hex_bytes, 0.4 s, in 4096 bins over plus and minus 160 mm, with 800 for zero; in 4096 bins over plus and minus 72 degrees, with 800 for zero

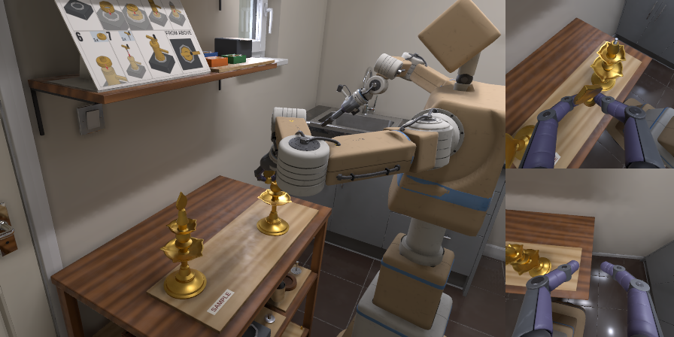R 312 372 1338, -63 71 32, 45 0 89, 33, tips 0 -25 146, 0 24 146. L 70 457 971, -12 77 63, 98 0 19, 11, tips 0 13 144, 0 -14 145. Base. Camera 1550, 2 40 92, 100 -4 0

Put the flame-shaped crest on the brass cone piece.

7F48297F9803801802BDA8008008008008008008188238048037FD802FED8008008008008008007B7623723
